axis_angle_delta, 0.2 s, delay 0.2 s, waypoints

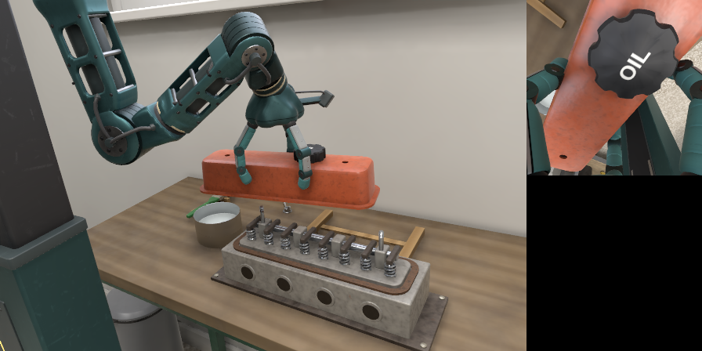R 233 -262 223, 1 -1 -100, -100 -9 -1, 106, tips 0 -61 155, 53 30 154, -53 31 153. Base. Camera -377 -603 498, 79 49 -37, 49 -87 -10

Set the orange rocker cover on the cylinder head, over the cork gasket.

position: -3.3 -7.0 -0.8; rotation: 0.04 0.00 -1.00 8.7; gripper: 9.1; thumb: 0.0 3.0 -0.2; index: -1.7 -1.0 -0.1; middle: 1.7 -1.0 -0.1
base: 0.0 0.0 0.0
